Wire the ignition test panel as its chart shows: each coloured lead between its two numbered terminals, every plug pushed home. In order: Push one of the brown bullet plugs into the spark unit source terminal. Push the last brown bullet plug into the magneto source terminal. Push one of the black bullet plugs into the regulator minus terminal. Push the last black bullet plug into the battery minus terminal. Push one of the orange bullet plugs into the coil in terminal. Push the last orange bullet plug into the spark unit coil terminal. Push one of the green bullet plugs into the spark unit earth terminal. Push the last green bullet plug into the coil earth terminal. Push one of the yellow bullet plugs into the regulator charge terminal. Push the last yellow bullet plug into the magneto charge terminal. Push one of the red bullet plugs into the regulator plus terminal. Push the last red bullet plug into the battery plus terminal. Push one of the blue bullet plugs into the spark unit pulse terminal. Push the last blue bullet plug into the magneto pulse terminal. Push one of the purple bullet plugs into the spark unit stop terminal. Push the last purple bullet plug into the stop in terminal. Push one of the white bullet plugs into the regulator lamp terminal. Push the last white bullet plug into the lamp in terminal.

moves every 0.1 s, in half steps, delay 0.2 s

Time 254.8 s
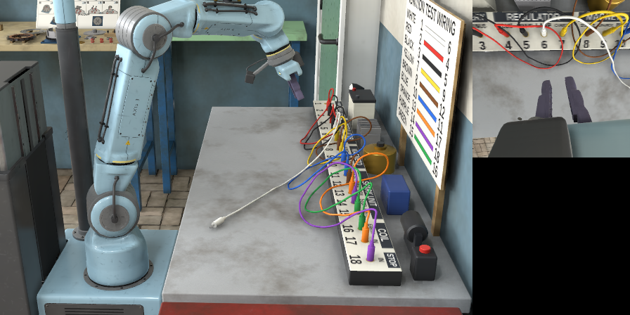C522 R534619635538592494517486402021e448569591

R452502427482478525500
R455504427482478525500
R454506428481480524500
R454506428480480526500
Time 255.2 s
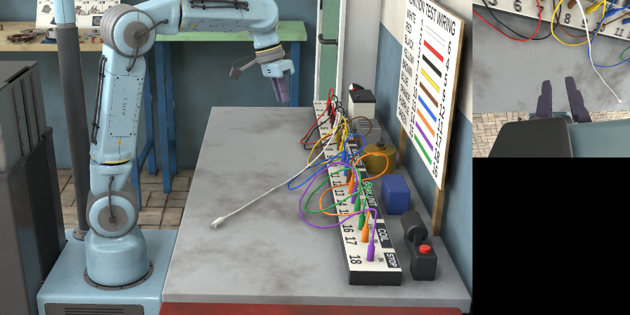C522 R524618620523596486535478409021e440567587

R454504428482478526500
R455504427482478525500
R454504428481480524500
R454504428481480524500
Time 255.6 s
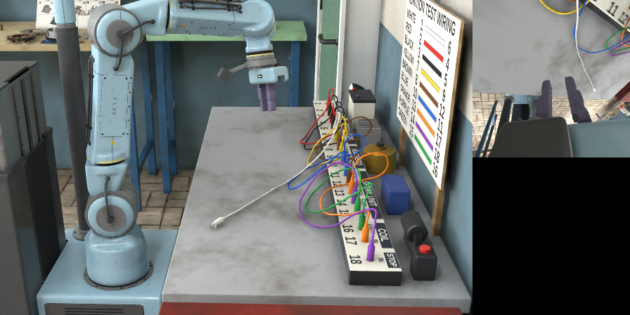C522 R514619605509597476554475419021e434567585

R456504429482480525500
R454502428482480525500
R456502429481478524500
R454502428481478524500
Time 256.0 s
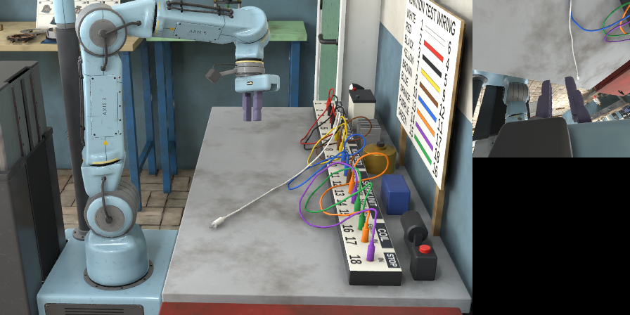C522 R503619589497593463570476433021e427566584

R456504429482480525500
R455504431483480523500
R454502428481480524500
R454504428481478524500
